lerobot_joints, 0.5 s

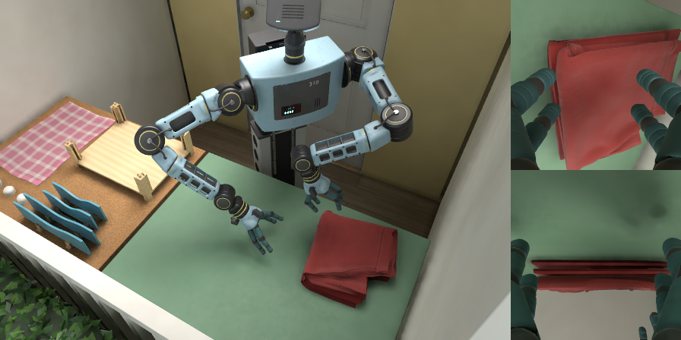R joints 26 84 -81 125 -152 8 110, 344 -206 46, 43 56 -70, -79 61 0, 112, tips 19 -66 131, 19 66 131, -19 66 131, -19 -66 131. L joints 85 1 -108 104 -109 97 159, 353 -1 131, 27 34 -90, 54 72 43, 69, tips 19 43 131, 19 -42 131, -19 -42 131, -19 43 131. Torso joints 745. Base. Camera 1121 -461 1282, -65 18 -74, 33 94 -6
{"right_j1.pos": 25.9, "right_j2.pos": 83.6, "right_j3.pos": -80.5, "right_j4.pos": 124.5, "right_j5.pos": -151.7, "right_j6.pos": 7.5, "right_j7.pos": 110.4, "right_grip.pos": 100, "right_thumb_x.pos": 18.5, "right_thumb_y.pos": -65.9, "right_thumb_z.pos": 131.3, "right_index_x.pos": 18.6, "right_index_y.pos": 66.0, "right_index_z.pos": 131.1, "right_middle_x.pos": -18.6, "right_middle_y.pos": 66.4, "right_middle_z.pos": 131.3, "right_ring_x.pos": -18.6, "right_ring_y.pos": -66.4, "right_ring_z.pos": 131.3, "left_j1.pos": 85.1, "left_j2.pos": 0.6, "left_j3.pos": -108.3, "left_j4.pos": 103.9, "left_j5.pos": -109.1, "left_j6.pos": 97.4, "left_j7.pos": 159.2, "left_grip.pos": 62, "left_thumb_x.pos": 18.6, "left_thumb_y.pos": 42.9, "left_thumb_z.pos": 130.9, "left_index_x.pos": 18.6, "left_index_y.pos": -42.4, "left_index_z.pos": 131.3, "left_middle_x.pos": -18.6, "left_middle_y.pos": -42.5, "left_middle_z.pos": 131.1, "left_ring_x.pos": -18.6, "left_ring_y.pos": 42.9, "left_ring_z.pos": 131.0, "t1.pos": 745.4, "forward.pos": 0.0, "left.pos": 0.0, "turn_left.pos": 0.0}

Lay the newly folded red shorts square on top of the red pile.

{"right_j1.pos": 25.9, "right_j2.pos": 83.6, "right_j3.pos": -80.5, "right_j4.pos": 124.5, "right_j5.pos": -151.7, "right_j6.pos": 7.5, "right_j7.pos": 110.4, "right_grip.pos": 100, "right_thumb_x.pos": 18.5, "right_thumb_y.pos": -65.3, "right_thumb_z.pos": 131.2, "right_index_x.pos": 18.6, "right_index_y.pos": 65.9, "right_index_z.pos": 131.0, "right_middle_x.pos": -18.6, "right_middle_y.pos": 66.3, "right_middle_z.pos": 131.4, "right_ring_x.pos": -18.6, "right_ring_y.pos": -66.3, "right_ring_z.pos": 131.3, "left_j1.pos": 86.0, "left_j2.pos": 2.1, "left_j3.pos": -109.0, "left_j4.pos": 102.2, "left_j5.pos": -111.1, "left_j6.pos": 95.4, "left_j7.pos": 156.2, "left_grip.pos": 48, "left_thumb_x.pos": 18.6, "left_thumb_y.pos": 33.8, "left_thumb_z.pos": 130.9, "left_index_x.pos": 18.6, "left_index_y.pos": -34.6, "left_index_z.pos": 131.3, "left_middle_x.pos": -18.6, "left_middle_y.pos": -33.9, "left_middle_z.pos": 131.1, "left_ring_x.pos": -18.6, "left_ring_y.pos": 34.3, "left_ring_z.pos": 131.0, "t1.pos": 745.4, "forward.pos": 0.0, "left.pos": 0.0, "turn_left.pos": 0.0}
